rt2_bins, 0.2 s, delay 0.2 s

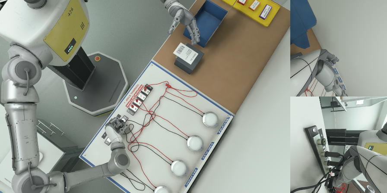R 433 -222 49, 8 80 -60, -98 18 10, 2, tips 17 33 122, 20 54 123, 7 49 68, -11 46 61. L 546 187 329, 30 -95 9, -90 -25 35, 104, tips 9 10 133, 25 -112 135, 6 -113 135, -11 -113 131. Base. Camera 568 -260 1093, -7 19 -98, 90 43 2

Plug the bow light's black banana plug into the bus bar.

0 128 129 124 128 128 128 255 128 128 128 128 128 128 128 128 128 128 128 128 128 128 128 128 128 128 0 128 128 128 128 128 128 128 128 128 128 128 128 128 128 128
